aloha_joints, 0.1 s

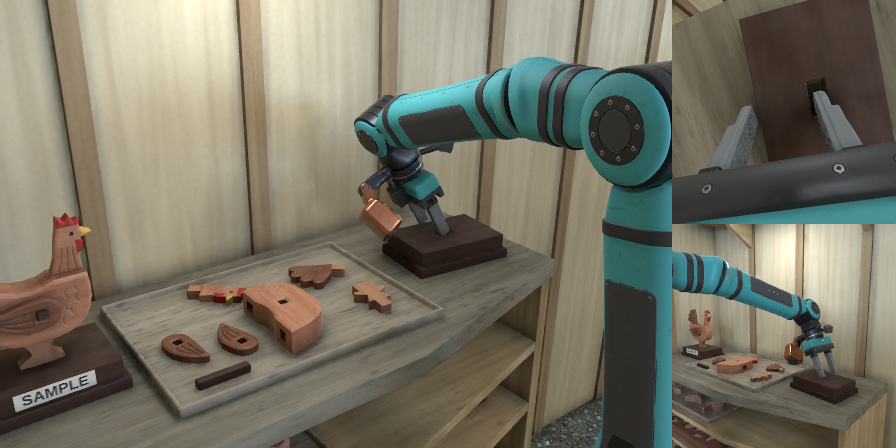R joints -12 3 105 -29 74 -82, 690 23 55, 10 -46 -88, -98 -22 0, 56. Camera -454 515 565, 89 -24 -38, -26 -96 -1
[-0.204, 0.059, 1.825, -0.511, 1.284, -1.430, 0.51]

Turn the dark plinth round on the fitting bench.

[-0.198, 0.062, 1.836, -0.514, 1.270, -1.429, 0.51]
